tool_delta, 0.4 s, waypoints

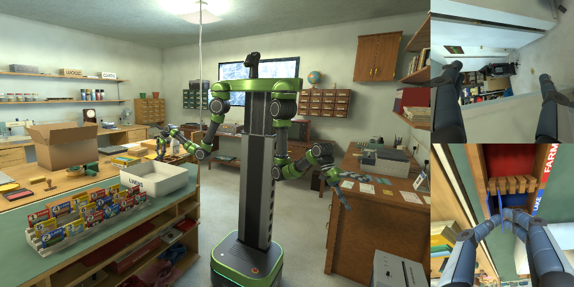R -441 493 1748, -8 97 -22, 85 -5 -53, 0, tips 0 -9 145, 12 7 146, -12 7 147. L 573 390 845, 33 31 -89, -11 95 29, 126, tips 0 75 145, 12 -74 147, -12 -74 147. Base. Camera 587, 0 22 98, 100 -1 0

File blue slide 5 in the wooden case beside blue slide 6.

R498500507501504500501t500504499i500496498m500495498 L500500500500500500500 B500500500
